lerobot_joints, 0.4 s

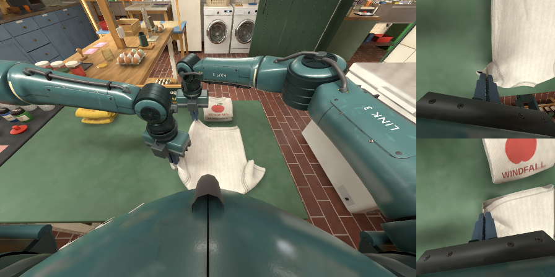R joints 94 -3 -103 58 -85 77 61, 547 55 91, 11 1 -99, 0 -100 -1, 3. L joints 101 37 -106 126 92 -78 68, 335 105 102, 0 0 -100, -34 -94 0, 4. Torso joints 372. Base. Head 0 50. Camera 106 0 475, 64 0 -77, 0 -100 0
{"right_j1.pos": 93.5, "right_j2.pos": -2.9, "right_j3.pos": -102.8, "right_j4.pos": 58.1, "right_j5.pos": -85.3, "right_j6.pos": 77.4, "right_j7.pos": 60.8, "right_grip.pos": 2, "left_j1.pos": 101.5, "left_j2.pos": 36.5, "left_j3.pos": -105.5, "left_j4.pos": 126.4, "left_j5.pos": 92.4, "left_j6.pos": -77.6, "left_j7.pos": 68.3, "left_grip.pos": 4, "t1.pos": 372.0, "forward.pos": 0.0, "left.pos": 0.0, "turn_left.pos": 0.0, "pan.pos": 0.0, "tilt.pos": 50.0}

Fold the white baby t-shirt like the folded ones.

{"right_j1.pos": 97.9, "right_j2.pos": 1.2, "right_j3.pos": -101.6, "right_j4.pos": 65.3, "right_j5.pos": -85.0, "right_j6.pos": 79.1, "right_j7.pos": 63.4, "right_grip.pos": 5, "left_j1.pos": 106.8, "left_j2.pos": 34.7, "left_j3.pos": -101.2, "left_j4.pos": 126.6, "left_j5.pos": 100.2, "left_j6.pos": -80.6, "left_j7.pos": 60.0, "left_grip.pos": 0, "t1.pos": 370.6, "forward.pos": -0.1, "left.pos": 0.0, "turn_left.pos": 0.0, "pan.pos": 0.0, "tilt.pos": 49.9}
